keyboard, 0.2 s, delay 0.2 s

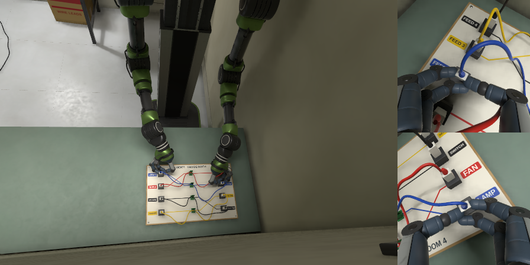R 22 1129 295, -4 83 -55, -93 18 33, 0, tips 0 -8 129, 12 16 132, -12 -2 127. L 317 1128 255, 25 80 -54, -87 -5 -49, 0, tips 0 8 126, 12 -17 131, -12 2 126. Base. Camera 1162, 16 89 42, 98 -18 0

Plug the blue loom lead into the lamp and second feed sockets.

L> f1 w1 i2
